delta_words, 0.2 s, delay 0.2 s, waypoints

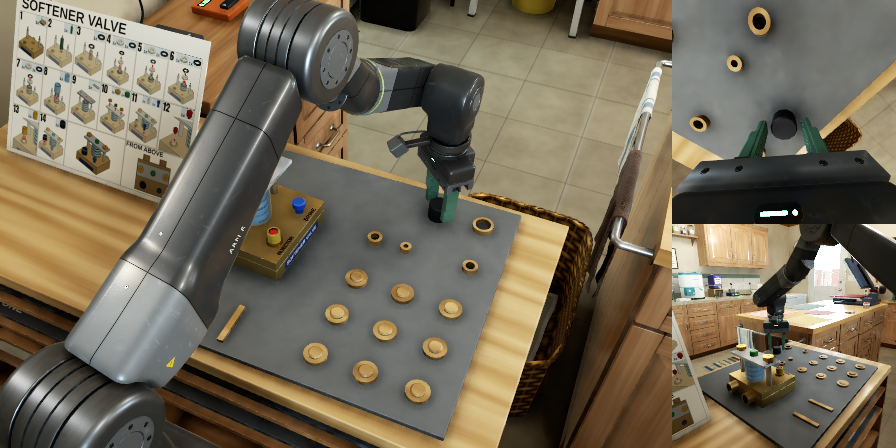R 174 808 856, 0 100 -1, -35 0 94, 48. Base. Camera 1677, 0 71 71, 100 1 0

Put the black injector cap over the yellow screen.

R down 2 tipaway 0 close 21 B500500500
